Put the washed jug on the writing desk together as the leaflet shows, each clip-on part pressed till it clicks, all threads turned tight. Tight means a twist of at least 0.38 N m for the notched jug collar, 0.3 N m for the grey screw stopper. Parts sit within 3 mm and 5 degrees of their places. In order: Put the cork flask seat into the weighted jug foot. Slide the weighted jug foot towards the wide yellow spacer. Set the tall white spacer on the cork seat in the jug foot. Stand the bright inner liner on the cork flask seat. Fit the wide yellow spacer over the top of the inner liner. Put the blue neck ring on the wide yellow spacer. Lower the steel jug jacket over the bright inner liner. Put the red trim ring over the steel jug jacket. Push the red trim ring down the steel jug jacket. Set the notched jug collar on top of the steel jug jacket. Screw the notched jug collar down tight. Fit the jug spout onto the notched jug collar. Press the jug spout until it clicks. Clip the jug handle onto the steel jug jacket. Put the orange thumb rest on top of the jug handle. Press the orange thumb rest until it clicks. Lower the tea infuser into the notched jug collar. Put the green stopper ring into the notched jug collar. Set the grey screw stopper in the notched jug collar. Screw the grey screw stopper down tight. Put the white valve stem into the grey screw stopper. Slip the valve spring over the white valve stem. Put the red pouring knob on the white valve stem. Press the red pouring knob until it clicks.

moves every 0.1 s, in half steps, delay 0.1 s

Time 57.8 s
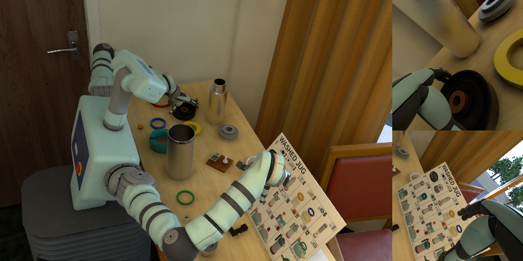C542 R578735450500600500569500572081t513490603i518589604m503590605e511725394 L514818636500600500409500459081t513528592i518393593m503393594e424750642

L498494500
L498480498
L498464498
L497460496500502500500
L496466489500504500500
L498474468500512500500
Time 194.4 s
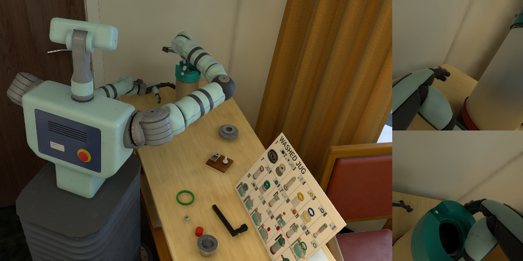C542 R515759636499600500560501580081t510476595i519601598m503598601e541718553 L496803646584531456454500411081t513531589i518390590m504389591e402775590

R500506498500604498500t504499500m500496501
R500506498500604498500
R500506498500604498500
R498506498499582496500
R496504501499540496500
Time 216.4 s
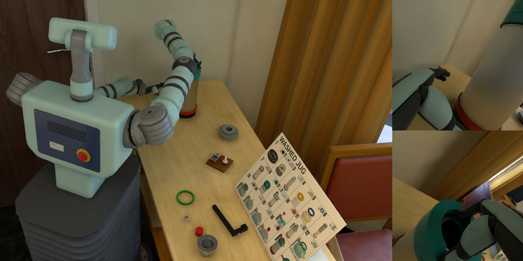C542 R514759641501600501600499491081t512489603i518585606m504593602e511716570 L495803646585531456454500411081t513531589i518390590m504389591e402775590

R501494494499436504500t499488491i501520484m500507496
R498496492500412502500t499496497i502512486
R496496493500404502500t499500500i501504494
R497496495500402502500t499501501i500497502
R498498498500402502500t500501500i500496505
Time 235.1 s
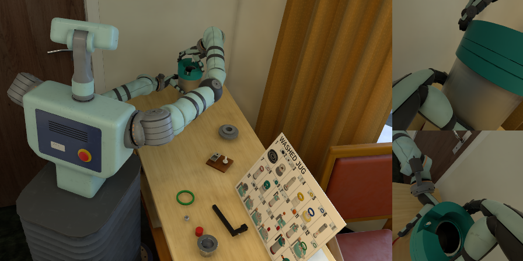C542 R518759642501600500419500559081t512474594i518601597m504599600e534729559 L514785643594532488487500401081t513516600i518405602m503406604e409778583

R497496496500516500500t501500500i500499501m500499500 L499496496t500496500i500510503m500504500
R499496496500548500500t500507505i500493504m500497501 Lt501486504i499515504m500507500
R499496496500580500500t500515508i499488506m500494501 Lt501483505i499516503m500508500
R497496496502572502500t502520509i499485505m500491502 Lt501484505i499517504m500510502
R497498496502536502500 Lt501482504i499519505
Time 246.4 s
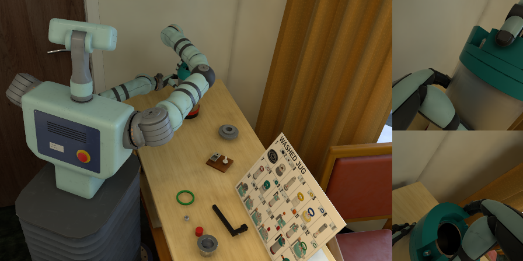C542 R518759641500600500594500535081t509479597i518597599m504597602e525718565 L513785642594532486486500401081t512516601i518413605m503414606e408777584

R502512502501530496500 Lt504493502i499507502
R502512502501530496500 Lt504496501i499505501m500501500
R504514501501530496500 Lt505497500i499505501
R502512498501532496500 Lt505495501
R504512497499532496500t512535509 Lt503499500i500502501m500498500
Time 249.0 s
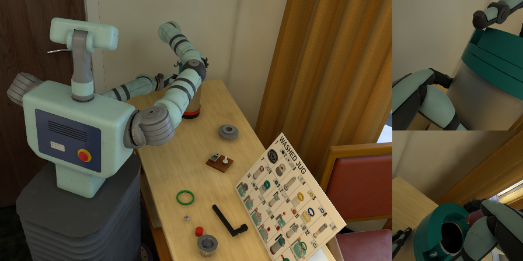C542 R518758642501600500599499510081t512474594i518605594m503605595e518716568 L514785642594532487487500401081t512517599i517413605m503412606e409778583

R499456496500492500500t501500500i500501500m500501500 Lt500501499i500497499m500498499
R502456487500484500500t500498499i500502499 Lt499501499i500496499m500497499
R509454474500476500500m500501499 Lt500502499i500497499m500496499
R515454460500472502500 Lt502507495i500489493m500488493
R518458449500468502500 Lt500513488i500484489m500483489
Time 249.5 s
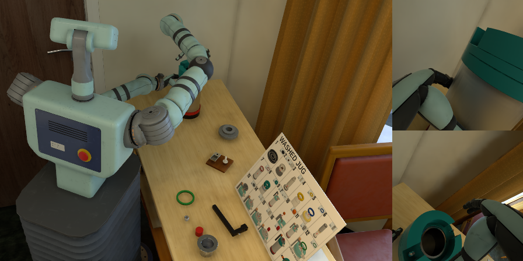C542 R520747638501600500597499525081t513474594i518605594m503606595e524711564 L514785643594532487487500401081t512520598i517409603m503409604e409778583

R521462443500466500500 L489496498t501510492i500483487m500483488
R520466439500466500500 L474494501t500505494
R520468437498466502500 L454490505
R522468436498466502500 L434488509m500498498
R522468438498466500500 L428486508e434512519
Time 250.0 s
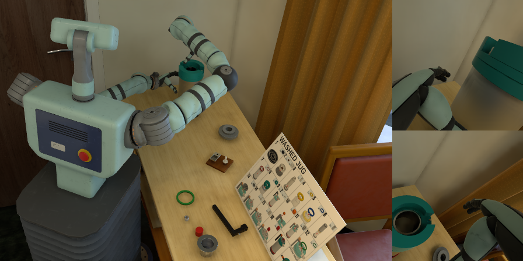C542 R526738622500600501584499555081t513474594i518605594m503606595e544708549 L507784644594532488487500401081t513531588i517391590m503390592e404780583

R522468438498466500500 L440488504500502502500t500500501e439502522
R522470438498466500500 L449494502502508508500e446492525
R524470438498466500500 L449496498503514514500e442482534
R522468438498466502500 L442502493504518520500
R522468438498466502500 L434506489507522523500
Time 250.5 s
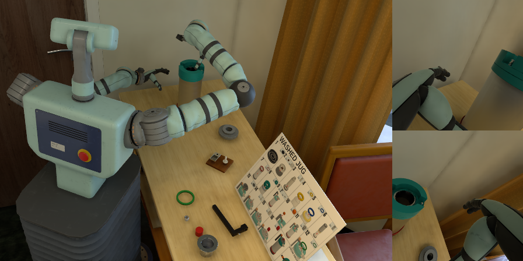C542 R533730606500600501561499579081t513474594i518605594m504606595e557709529 L490783644590540482480500402081t513531589i517390590m503389591e387781588

R521470443500466500500 L430506485507524525500
R516472450500470500500 L429508484507524527500
R513478461498476500500 L431512483509524527500
R509486476498482500500e506508478 L431514483511524526500
R504490487498490500500 L431514483511524524500
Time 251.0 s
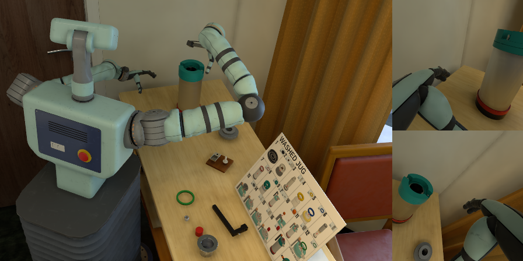C542 R538723592500600501537499593081t513474594i518605594m503606595e563708511 L471787640572562469460500408081t513531589i517390590m503389591e367772596

R501494494 L431514481513524524500
R500496498500500500500 L433514481515524524500
L435512480515524524500
L435512480515524522500
L435516480516526521500
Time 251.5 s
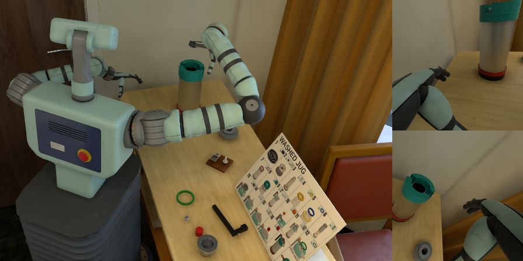C542 R539723592499600500534500594081t513474594i518605594m503606595e563709509 L452792634549580465441501419081t513531589i517390590m503389591e352764597

L435516480518526521500
L435514480518524519500
L435516478518524519500
L437516480520524518500
L437516480520524516500
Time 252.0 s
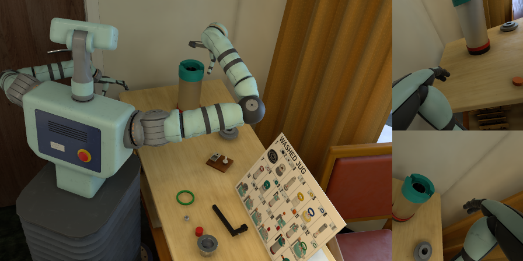C542 R539723592499600500534500594081t513474594i518605594m503606595e563709509 L432799629523594473422501437081t513531589i517390590m503389591e337757593

L437516480519524515500
L439516480521524514500
L439516482521524514500
L441516481521524512500
L447516482520522510500
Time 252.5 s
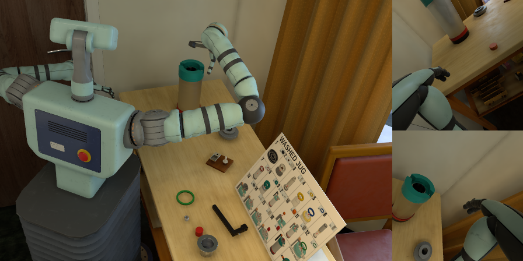C542 R539723592499600500534500594081t513474594i518605594m503606595e563709509 L416804625507599488411501455081t513531589i517390590m503389591e328753588

L458512486516518509500
L474506491511512506500
L485502495507506503500
hold
L498498498500502500500
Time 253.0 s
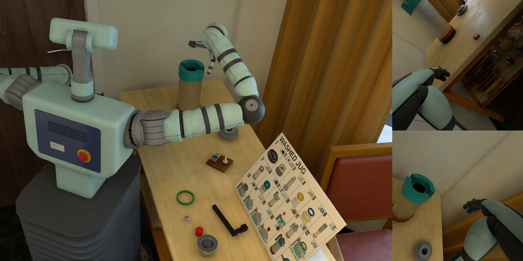C542 R539723592499600500534500594081t513474594i518605594m503606595e563709509 L407806623501600500406501466081t513531589i517390590m503389591e322749582

hold
hold
B499499498
B498498492
B496495482
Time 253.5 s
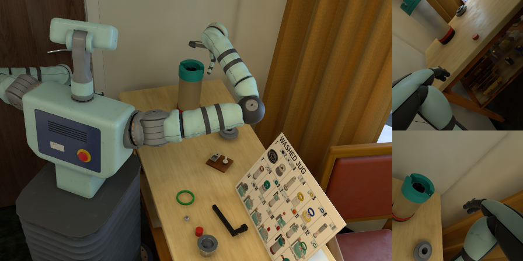C542 R540723590500600500535500594081t513474594i518605594m503606595e564709507 L409807622501600499405501468081t513531589i517390590m503389591e323749583

B493492471
R503498493 B491489461
B489487453
B487485445
B485483438
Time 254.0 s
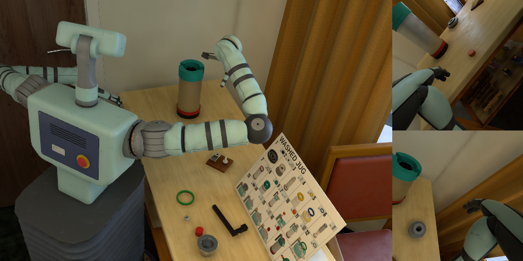C542 R554723568500600500548500588081t513474594i518605594m503606595e566709486 L429807618501600499402501481081t513531589i517390590m503389591e335749589

B483481432
B482480427
B481480424
B481479422
B481479422
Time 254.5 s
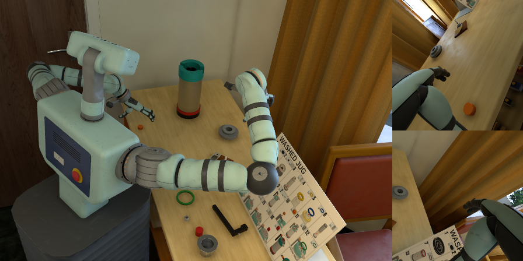C542 R573723517500600501570500571081t513474594i518605594m503606595e563709438 L466807600500600499400500509081t513531589i517390590m503389591e368749598

B481479423
B481480425
B482481429
B484482435
B486484441
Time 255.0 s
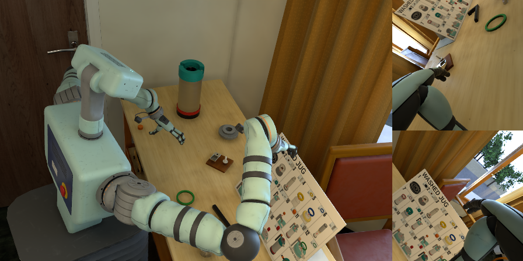C542 R578723461500600501587500549081t513474594i518605594m503606595e545709387 L499806570500600499407500537081t513531589i517390590m503389591e404749597

B487486448
B489488456
B492490466
B495493476
B497496486
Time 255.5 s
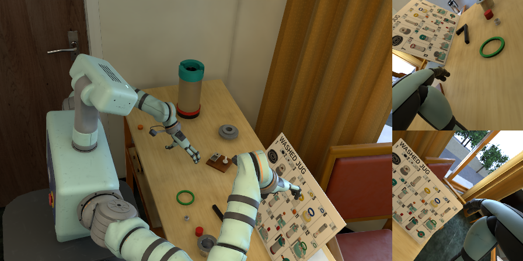C542 R573723428500600501594500533081t513474594i518605594m503606595e526709358 L513806549500600499415500552081t513531589i517390590m503389591e427749590

hold
hold
hold
hold
hold
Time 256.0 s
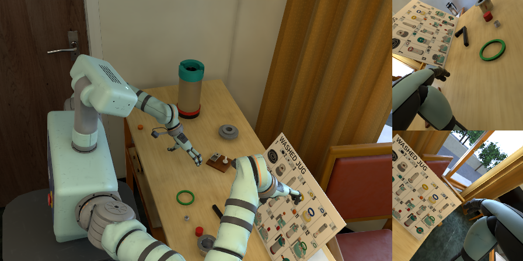C542 R572723426500600501595500531081t513474594i518605594m503606595e523709355 L515807548500600499415501553081t513531589i517390590m503389591e430749589

hold
hold
hold
L505496503t500499501i500501501m500501501
L515496505500502500500t500494506i500506506m500507506
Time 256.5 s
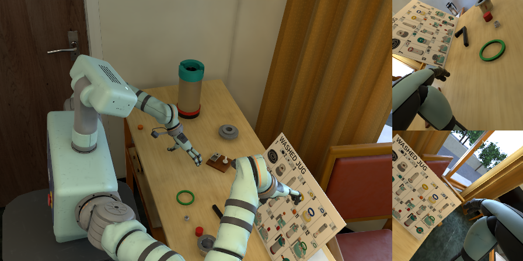C542 R572723425500600501595500531081t513474594i518605594m503606595e523709355 L515807548500600499415501553081t513531589i517390590m503389591e430749589

L535496511500506500500t500489509i500512509m500512509
L555496518500506500500t500489508i500513509m500512509
L572494524502504500500i500514509m500513508
L583496528t500496502i500512507m500513506
L583496528t500496502i500513505m500513504
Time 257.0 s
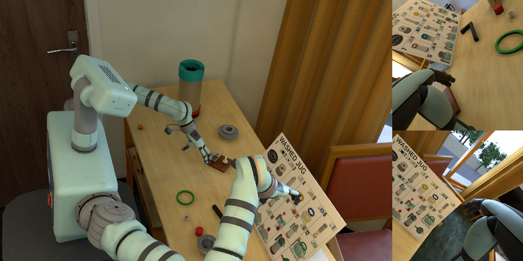C542 R572723425500600501595500531081t513474594i518605594m503606595e523709355 L529806553500600499418500557081t513519599i517405602m503405602e440752588

L576496526502496498500t500495503i500514503m500511502
L561496520502492498500t500493504m500510501
L544500516t500493503i500510500m500512500
L522506510502496498500t500490503i500510500m500512500
L507512503t500487502i500510500m500512500
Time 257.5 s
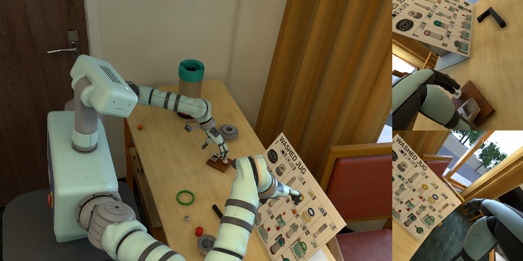C542 R572723425500600501595500531081t513474594i518605594m503606595e523709355 L547807559500600500416500554071t513510603i517426606m503425605e456755582

L500508500t500487501i500510500m500510500
Lt500490500i500503500m500505500
L498498500t500492499i500504500m500504500
Lt500491500m500502500
Lt500494500i501501500m500501500
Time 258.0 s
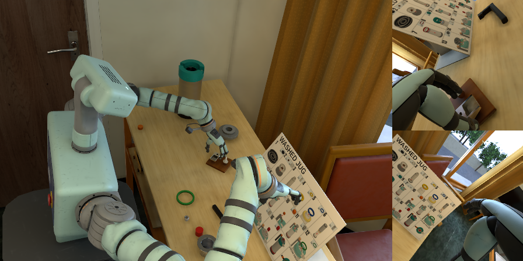C542 R572723425500600501595500531081t513474594i518605594m503606595e523709355 L547809559501600500415501553047t513494605i517434606m503435605e457756581

Lt500496500i500505499m500502500
Lt500501500i500501500m500501500
L498500498t500496500i500503500m500503500
L498508498500498502500t500495500i500505500m500505500
L500516498m500505500
L500520498500498500500t499495500i500506500m500505500
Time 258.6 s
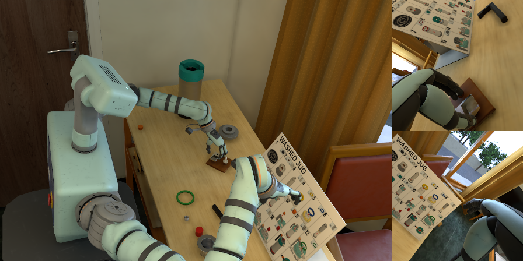C542 R572723425500600501595500531081t513474594i518605594m503606595e523709355 L547810559500600500415500553036t513487605i518439606m503439605e457757581

L498518500t499495500i500505500m500505500
Lt500494500i500505500m500505500
L498500498t500499500m500501500
Lt501491498i500506498m500502499
Lt501482495i500510496m500505497
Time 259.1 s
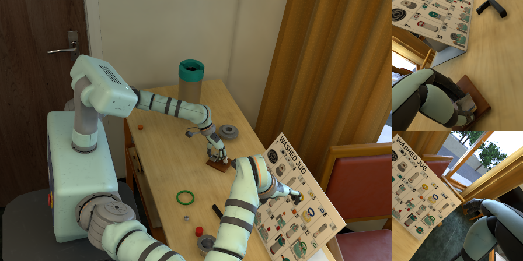C542 R572723425500600501595500531081t513474594i518605594m503606595e523709355 L547814559500600500415500552026t512483605i518446606m503444606e457759580

Lt502476493i500513495m500507497
Lt502478493
Lt502478493i499514495m500508497
hold
hold
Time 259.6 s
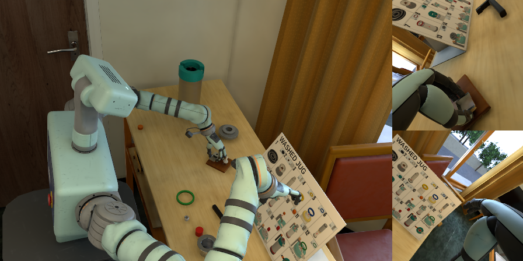C542 R572723425500600501595500531081t513474594i518605594m503606595e523709355 L547814559500600500415500552023t512481604i518446605m503444605e457759580

hold
L498496500
hold
hold
L498478500
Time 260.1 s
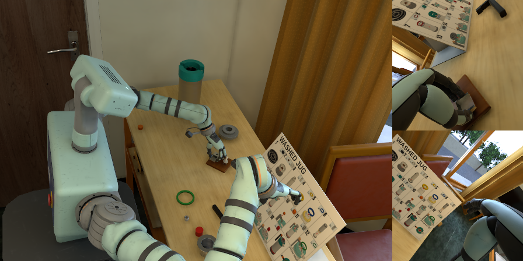C542 R572723425500600501595500531081t513474594i518605594m503606595e523709355 L547814559500600500415500552023t513481604i518446605m503444605e457759580

L498458500500498500500
L496440509500488500500
L492430522498476500500
L491426536498468500500
L489424547498464498500
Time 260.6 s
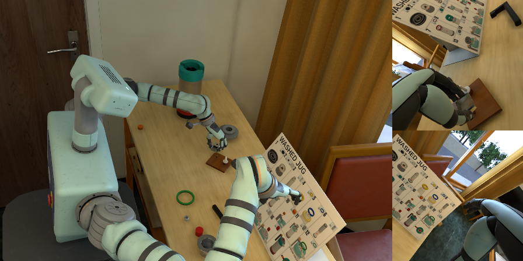C542 R572723425500600501595500531081t513474594i518605594m503606595e523709355 L547800562500600499409500541023t513481604i518446605m503445605e455752584

L488426553498464498500
L487430558498464500500
L487434558498464500500
L489438555498466500500
L491438555498464498500
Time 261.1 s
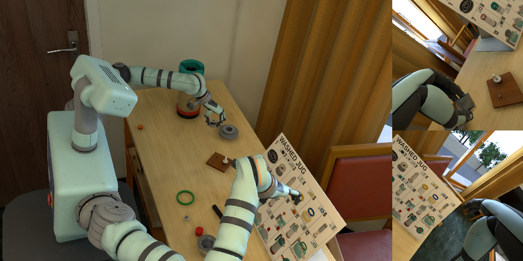C542 R572723425500600501595500531081t513474594i518605594m503606595e523709355 L543780579501600497400501504023t513481604i518446605m503445605e447737590

L490440553500464498500
L490442551500464500500
L490446551500464500500
L492448551500464498500
L491450549500464498500
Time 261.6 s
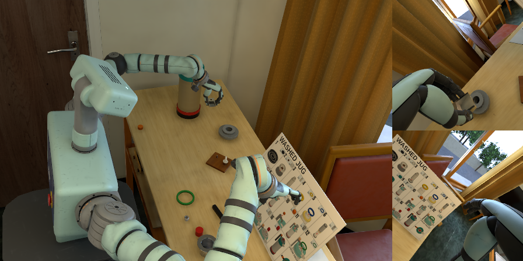C542 R572723425500600501595500531081t513474594i518605594m503606595e523709355 L541766593503600497404502472023t513481604i518446605m503445605e444729592

L491452549500464500500
L491456549500464500500
L491460549500464498500
L492462551500464498500
L492464551500464500500
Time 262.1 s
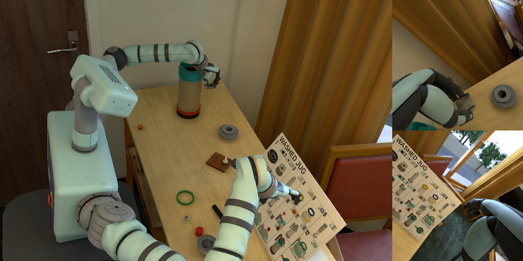C542 R572723425500600501595500531081t513474594i518605594m503606595e523709355 L540755607505600497419502441023t513481604i518446605m503445605e444723592

L491466549500464500500
L492470551502464498500
L492474551502464498500
L490478551502464500500
L490484553502466500500
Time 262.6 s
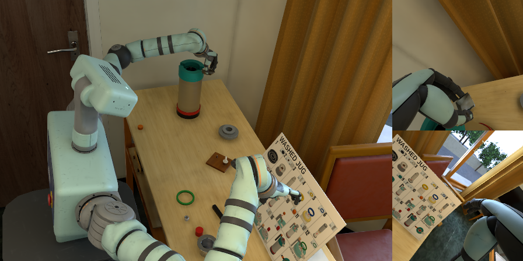C542 R572723425500600501595500531081t513474594i518605594m503606595e523709355 L537747623507600498447502415023t513481604i518446605m503445605e450720591

L490490551500466498500
L489494549500464498500
L493504538502468500500
L493514528502474500500
L495518513502484500500
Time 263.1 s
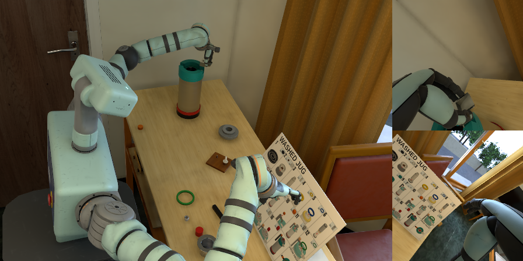C542 R572723426500600501595500531081t513474594i518605594m503606595e523709355 L536747635508600500473502404023t513481604i518446605m503445605e455719589

L496520503502494500500
L498512498502498500500
hold
hold
hold
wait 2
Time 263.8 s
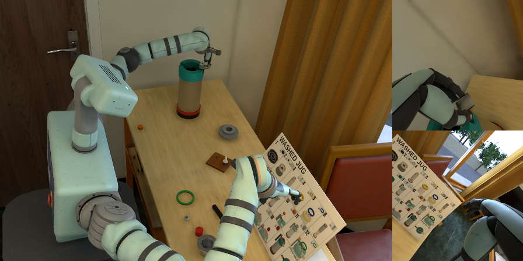C542 R572723425500600501595500531081t513474594i518605594m503606595e523709355 L535751636508600501479503402023t513481604i518446605m503445605e456721589

L499498496
hold
L497496496
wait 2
L498496498497498496500
L498496500495498493500
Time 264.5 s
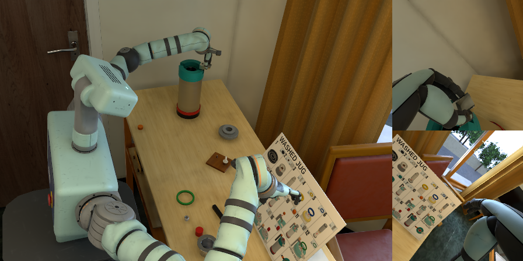C542 R572723425500600501595500531081t513474594i518605594m503606595e523709355 L536751636508600501479503402023t513481604i518446605m503445605e456721589

L496494501493498493500
L496494501495496495500
L498496500497498496500
L498496498
hold
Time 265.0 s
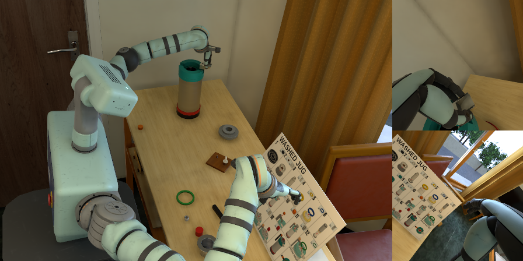C542 R572723425500600501595500531081t513474594i518605594m503606595e523709355 L536751636513599497481499402023t513481604i518446605m503445605e456721589

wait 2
L498498498
L498500498500498498500
L500504498
L498506498
L498508498
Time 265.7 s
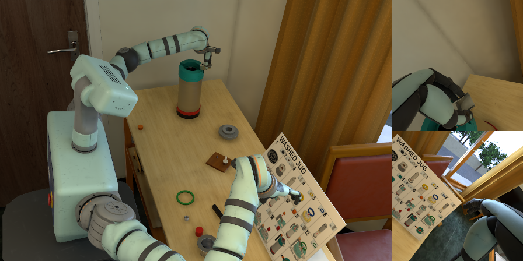C542 R572723425500600501595500531081t513474594i518605594m503606595e523709355 L536752636514599497482499402023t513481604i518446605m503445605e455722589

L498506498
L497508496
L497508496
L498508498
L498508498
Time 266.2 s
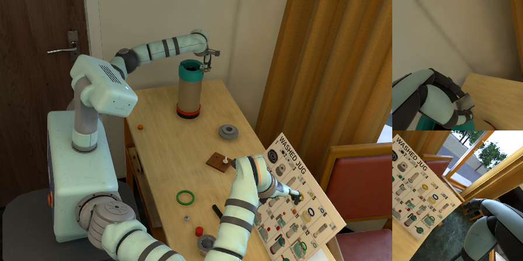C542 R572723426500600501595500531081t513474594i518605594m503606595e523709355 L536755636514599497482499402023t513481604i518446605m503445605e455723589

L498506498
L498506498
L498504498
hold
hold
Lt501483496i499511497m501506499
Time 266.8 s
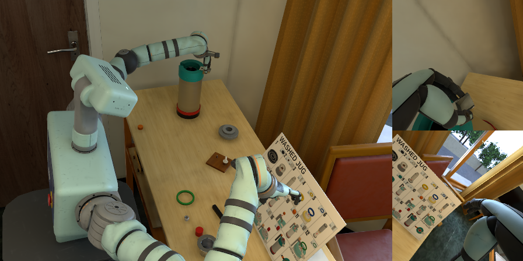C542 R572723425500600501595500531081t513474594i518605594m503606595e523709355 L536757636514599497482499402023t512481604i517446605m503444605e455724589

Lt500494499i500504499m500502500
Lt500501500i500499500m500499500
Lt500501500i500499500
Lt500502500i500498500m500498500
Lt500502500i500498500m500498500
Lt500505500i500493500m500494500
Lt501503500
Lt501501500i500495500
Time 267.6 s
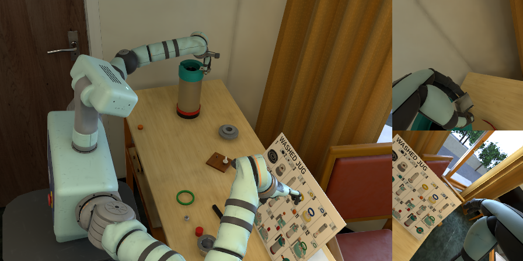C542 R572723426500600501595500531081t513474594i518605594m503606595e523709355 L536757636514599497482499402031t512485604i518442605m503441605e455724589

hold
Lt500499500
hold
L498496498500500502500
L500488498504500507500
L501482496505500513500
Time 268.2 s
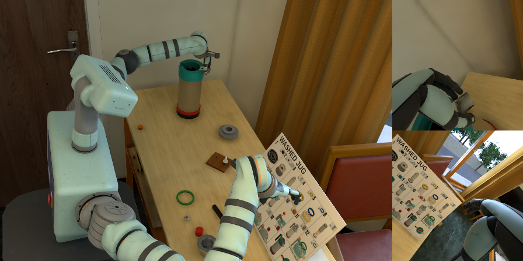C542 R572723426500600501595500531081t513474594i518605594m503606595e523709355 L536757636512599497482499402036t513485604i518437605m503437605e455724589

L501480496504500518500
L497480495504500518500
L477486478
L458494464503500504500
L464502473
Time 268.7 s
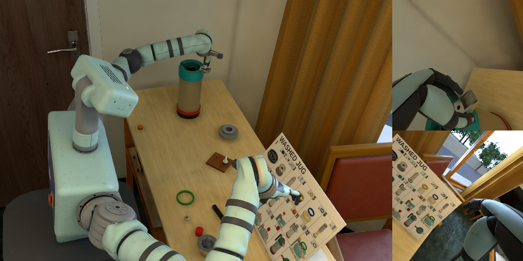C542 R573723425500600501595500531081t513474594i518605594m503606595e523709355 L533753633500600500481500402036t513485604i518437605m503437605e458722588

L484506491
L498512500
L502514502
L500520502
L501526504i500498501m500499501
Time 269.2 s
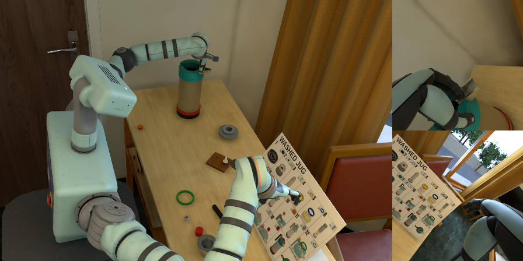C542 R572723425500600501595500531081t513474594i518605594m503606595e523709355 L530755631500600502482502402035t513485604i517438605m503437605e453722590

L501526504
hold
Lm501498501
Li501497501
L500520502i501496501m501497501
L500500500
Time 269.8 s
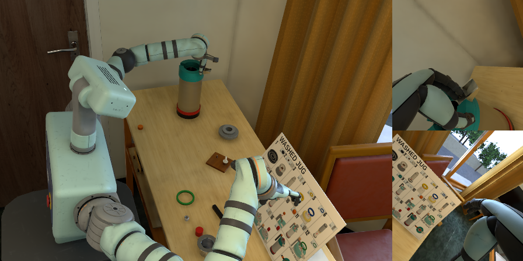C542 R572723425500600501595500531081t513474594i518605594m503606595e523709355 L530755631501600503482503402035t513485604i518438605m504438605e453723590

L498476498i500496501
L498456498
L495448497i500501500m500501500
L493454495m499501500
L495466495
